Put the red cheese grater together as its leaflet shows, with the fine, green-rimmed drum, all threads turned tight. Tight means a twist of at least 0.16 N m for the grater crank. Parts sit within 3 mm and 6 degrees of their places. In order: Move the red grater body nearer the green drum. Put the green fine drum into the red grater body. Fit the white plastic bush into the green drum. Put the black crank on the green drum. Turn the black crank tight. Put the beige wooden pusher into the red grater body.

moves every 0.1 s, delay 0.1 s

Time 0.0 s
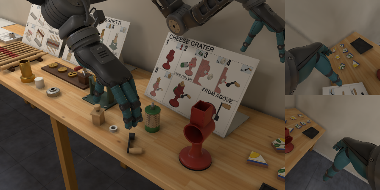C531 R489577366500600500577500437096t515488623i521606624m504606625r487607622e401468378 L592574436500600500423501563096t515512623i521394624m504394625r487393622e542574522

hold
R500498500 L500498500
R500492500e500492500 L500492500e500492500
R500485500e500485499 L500484500e500484500
R501477499e500478500 L500477499e500478500
R500473500e499474503 L500473500e501476498
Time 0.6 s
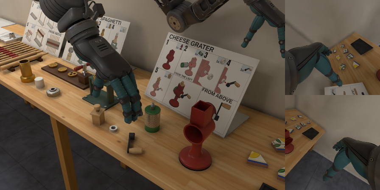C531 R489572366500600500577500437096t515488623i521606624m504606625r487607622e401465378 L592569436500600500423501563096t515512623i521394624m504394625r487393622e542571522

R500473500e499473503 L500473500e501476498
R500476500e500476501 L500476500e500477500
R500478500e501477500 L500479500e500478500
R500478500e500478500 L500479500e500478500
R500478500e500478500 L500479500e500478500
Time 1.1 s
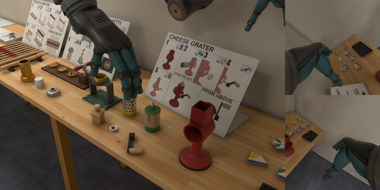C531 R489559366500600500577500437096t515488623i521606624m504606625r487607622e401452379 L592557436500600500423501563096t515512623i521394624m504394625r487393622e543559521

R500478500e500478500 L500478500e500478500
R500479500e500479500 L500479500e500478500
R500481500e500480499 L500480500e500479501
R500485500e501484496 L500485500e498481502
R500491500e501491496 L500491500e498487502
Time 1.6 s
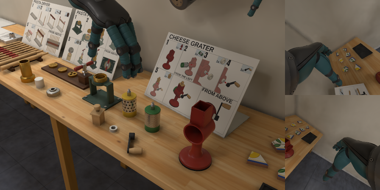C531 R489549366500600500577500437096t515488623i521606624m504606625r487607622e401441379 L592546436500600500423501563096t515512623i521394624m504394625r487393622e543548521

hold
hold
hold
L500499500
hold
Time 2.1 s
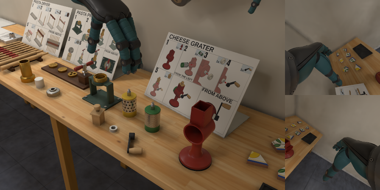C531 R489547366500600500577500437096t515488623i521606624m504606625r487607622e401439378 L592545436500600500423501563096t515512623i521394624m504394625r487393622e542545522

B500500493
R500500500 B500500479
B500500465
B500500462
B500500473
hold
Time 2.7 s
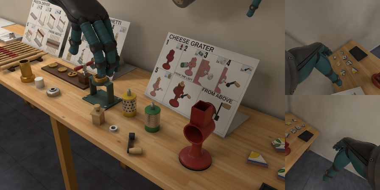C531 R478547363500600500572500431096t515488623i521606624m504606625r487607622e392439382 L587545424500600500428500569096t515512623i521394624m504394625r487393622e544545514

hold
hold
hold
hold
hold
R500500499
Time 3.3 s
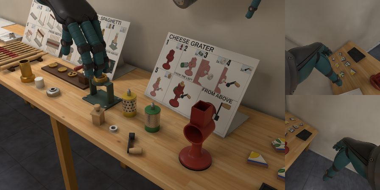C531 R475547362500600500571500429096t515488623i521606624m504606625r487607622e390439383 L585545422500600500429501571096t515512623i521394624m504394625r487393622e544545512

R498500497
R496499495499500499500e491505500
R495499492e484510499
R493499490499501499500e481514498
R491499488499501499500e479516499
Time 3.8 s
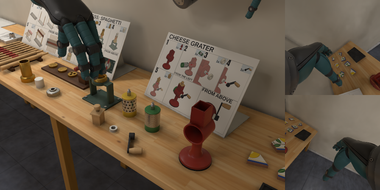C531 R474547360501600499571498429096t515488623i521606624m504606625r487607622e386441383 L585545422500600500429500571096t515512623i521394624m504394625r487393622e544545512

R489501487498501499500e475520499
R488503486498501499500e473526499
R488504487e472529500
R488506487499500498500e471532502
R488509489e471537503
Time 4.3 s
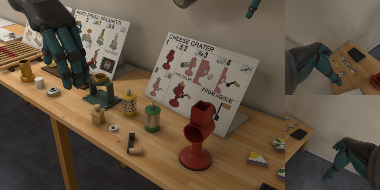C531 R468548353503600497569496428096t515488623i521606624m504606625r487607622e374452382 L585545422500600500429501571096t515512623i521394624m504394625r487393622e544545512

R489512492500499499500e471542504
R491515495500498499500e475546505
R494518498501497499500e479550506
R498519501501496498500e483551508
R502521505502495498500
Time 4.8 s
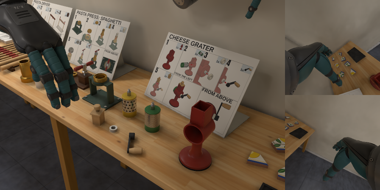C531 R464555350505600497572494431096t515488623i521606624m504606625r487607622e360474384 L585545422500600500429501571096t515512623i521394624m504394625r487393622e544545512

R507522509502494498500e494556509
R511523513502493498500e497557511
R517521516502492497500e503555511
R520519518502491497500e508552511
R524517520502491497500e512549511
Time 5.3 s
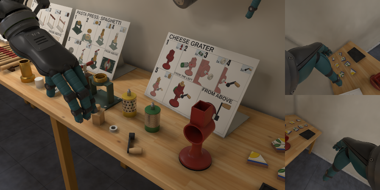C531 R469567356510600502580494440096t515488623i521606624m504606625r487607622e357502389 L585545422500600500429500571096t515512623i521394624m504394625r487393622e544545512

R526515522501490497500e515545511
R528512523501490497500e517541511
R528509523501490496500e518538511
R527506523501491496500e519533510
R525505522501491496500e518528509
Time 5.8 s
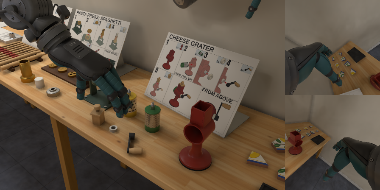C531 R483573368514599507589490455096t515488623i521606624m504606625r487607622e365525395 L585545422500600500429500571096t515512623i521394624m504394625r487393622e544545512

R523502519500492497500e517523508
R520501516500493497500e515519507
R516500513500495497500e513514506
R512500509500496498500e509510504
R507500506e506506503
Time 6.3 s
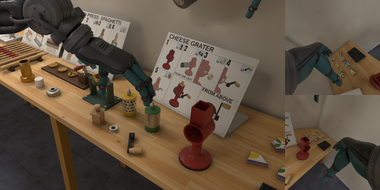C531 R494574377519598509593486466096t515488623i521606624m504606625r487607622e373536399 L585544422500600500429501571096t515512623i521394624m504394625r487393622e544545512

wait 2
R500500500
hold
R501500500t500503501i500497501m500496500r500497500
R506503504500501500500t500512501i500488501m500488500r500488500
R514506509499503501500m500488500r500488500
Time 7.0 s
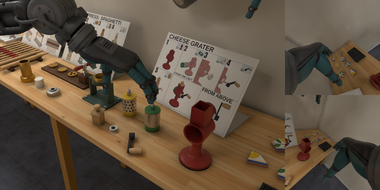C531 R495574378519598509593485467096t515488623i521605624m504605625r487606622e375538399 L585545422500600500429500571096t515512623i521394624m504394625r487393622e544545512

R526511518499505503500t500512500i500489500m500488500r500489500
R536514524498507504500t500502500i500501500m500499500
R543517528498509505500t500513501i500493501m500495500r500494500
R545519529498509505500t500504500i500499500m500499500
R546519529498509505500t501516500i500491500m500495500
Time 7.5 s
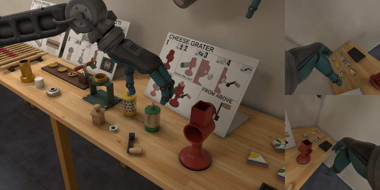C531 R509580387514599506590489458074t515503625i521592626m504592625r488591622e391549406 L585545422500600500429501571096t515512623i521394624m504394625r487393622e544545512

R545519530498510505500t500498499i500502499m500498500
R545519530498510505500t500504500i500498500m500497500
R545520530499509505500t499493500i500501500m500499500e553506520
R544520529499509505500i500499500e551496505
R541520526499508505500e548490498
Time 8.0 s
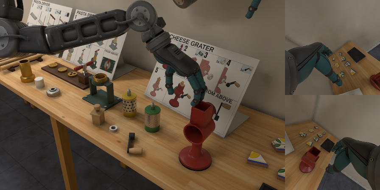C531 R532590402506600501583496444062t515511625i521588626m504588625r488588622e419557418 L585545422500600500429500571096t515512623i521394624m504394625r487393622e544545512

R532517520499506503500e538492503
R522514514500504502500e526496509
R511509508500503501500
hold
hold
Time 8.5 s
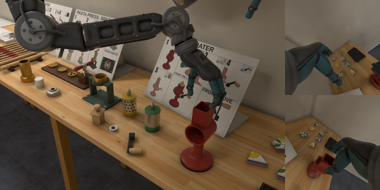C531 R546598412500600500576500436066t515507625i521587626m504588625r488588622e436554420 L585545422500600500429501571096t515512623i521394624m504394625r487393622e544545512

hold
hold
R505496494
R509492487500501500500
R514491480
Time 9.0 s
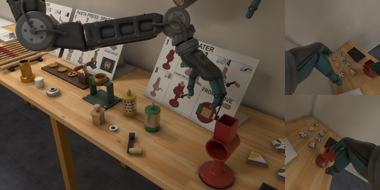C531 R547598411500600500576500435066t515507625i521587626m504588625r488588622e437554420 L585545422500600500429500571096t515512623i521394624m504394625r487393622e544545512

R514496479500501500500
R511504484500501500500
R506509492
R502509498
hold
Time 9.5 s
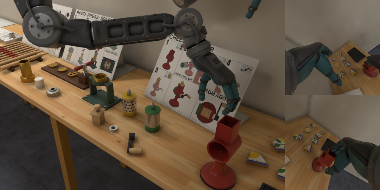C531 R552597403500600500575500434066t515507625i521587626m504588625r488588622e442551418 L585545421500600500429501571096t515512623i521394624m504394625r487393622e544545512

hold
hold
R505494492
R511489484
R517488477
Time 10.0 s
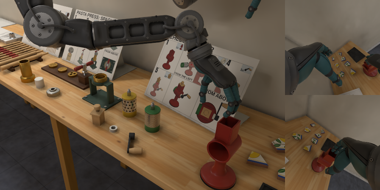C531 R554597401500600500575500434066t515507625i521587626m504588625r488588622e443551418 L585545422500600500429500571096t515512623i521394624m504394625r487393622e544545512

R517495477
R513505483
R507512491
R502511497
hold
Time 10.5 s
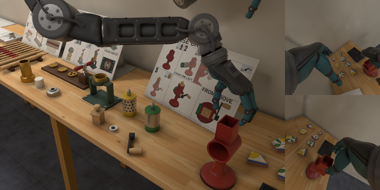C531 R560598393500600500575500434066t515507625i521587626m504588625r488588622e450545416 L585545422500600500429501571096t515512623i521394624m504394625r487393622e544545512

hold
hold
hold
R501508500t500503500i500496500m500495500r500495500
R501517500500501500500
R500524501i500496500m500495500r500495500
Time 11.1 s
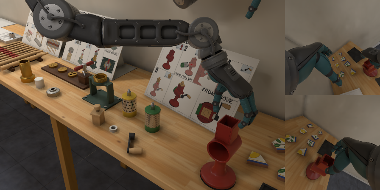C531 R560600392500600500575500434063t515508625i521585626m504585625r488585622e451545417 L585545421500600500429501571096t515512623i521394624m504394625r487393622e544545512

R500525501t500503500i500497500e503499502
R500522500e503496498
R500516500t500499500i500499500e503495495
R500509500t501505500i500496500m500498500e501497496
R500504500t500501500i500499500m500500499e500499498
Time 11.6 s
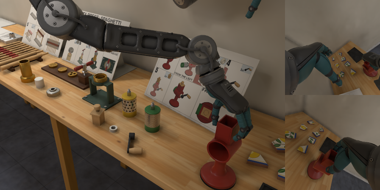C531 R560611393500600500574500433057t515510625i521582626m504582625r488582622e453544417 L585544421500600500429501571096t515512623i521394624m504394625r487393622e544545512

Rt501506499i500496499m500498499
Rt500499500i500502500m500501500
Rt500505500i500494500m500495501r500494500
Rt500511500i500488500m500489501r500488500
Rm500488500r500488500
Ri500500499m500488500r500488500
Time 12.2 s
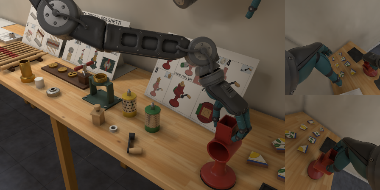C531 R560611393500600500574500433042t515518625i521575626m504576626r488576622e453544417 L585545422500600500429501571096t515512623i521394624m504394625r487393622e544545512

Rt501512497i500493498m500498498r500498499
Rt502526493i499486497m500495497r500496499
R499500501t503536488i499481495m500492496r501494498
R500494501t503534489r501495499
R500488500500499500500t503534488i500478494m500488496r501494498
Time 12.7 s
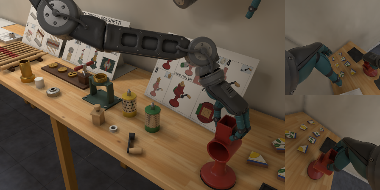C531 R560611392500600500575500433038t515520624i521573625m504574626r487573622e453544416 L585545421500600500429501571096t515512623i521394624m504394625r487393622e544545512

R500484500500495500500
R500482500500490499500t501534488
R497482500500484499500
R493479502500480500500
R490480503500477500500m501490497r500496499
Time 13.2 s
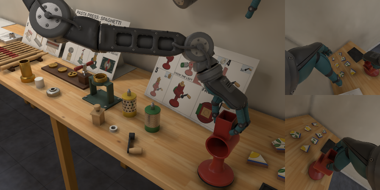C531 R559607393500600500583500444038t517520625i521573625m504573625r487572621e448545413 L585545422500600500429500571096t515512623i521394624m504394625r487393622e544545512

R490483504500475500500
R489488503500475500500
R490488503500475499500
R489489503500475499500e488491480
R490489503501475500500e491489481
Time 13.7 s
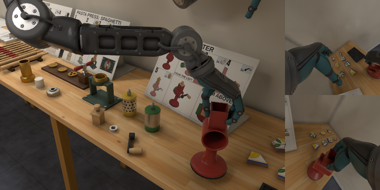C531 R553601395500600499599500483038t517520625i522573625m504573625r487572621e439544403 L585545422500600500429500571096t515512623i521394624m504394625r487393622e544545512

R490490503501475500500t500535488r501496499e495489484
R490491502501475500500e497490487
R490491502500475500500e499491490
R491491502500475500500e502492491
R491492503500475500500e504492493
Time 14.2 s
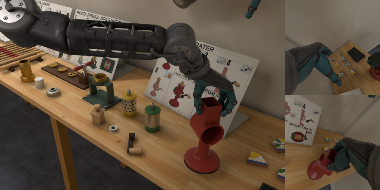C531 R547599397500600499596500528038t516520625i522573625m504573625r487572621e436539396 L585545422500600500429500571096t515512623i521394624m504394625r487393622e544545512

R491493503501475500500e506492495
R491493503501475500500e508492496
R491493503500474500500
R491494503500474500500
R491494502500475501500
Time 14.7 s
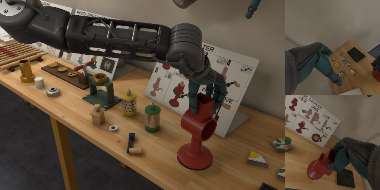C531 R542597399500600500574500567038t516520625i522572625m504573625r487572621e439536394 L585545422500600500429500571096t515512623i521394624m504394625r487393622e544545512

R490495502500475501500
R490494503500475500500
R490495503500475500500
R490495503500475500500
R490496503500475500500
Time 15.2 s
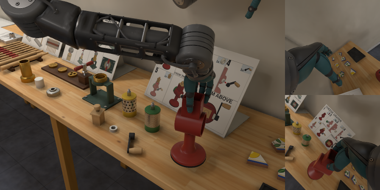C531 R536596401500600500538500593038t516520625i522572625m504573625r487572621e445532395 L585545422500600500429500571096t515512623i521394624m504394625r487393622e544545512

R490497503500475501500
R490497504499475501500
R490498503499475500500
R489499503500475500500
R488501503500475501500
